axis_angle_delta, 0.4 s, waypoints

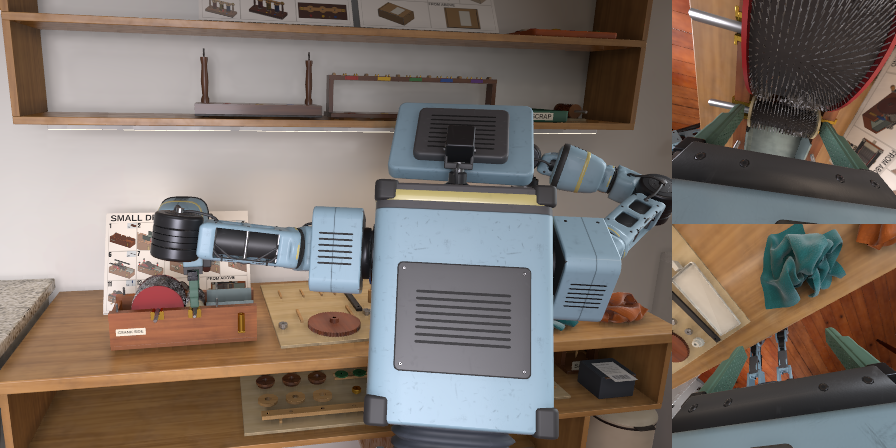R 381 -204 280, 0 0 -100, 0 -100 0, 110. L 238 637 115, 0 -1 -100, 95 31 0, 106. Base. Camera -1116 146 654, 97 9 -24, 10 -99 2

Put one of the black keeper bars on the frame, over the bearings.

left position: 0.5 -2.1 4.8; rotation: 0.01 -0.01 1.00 6.0
base: 0.0 0.0 0.0
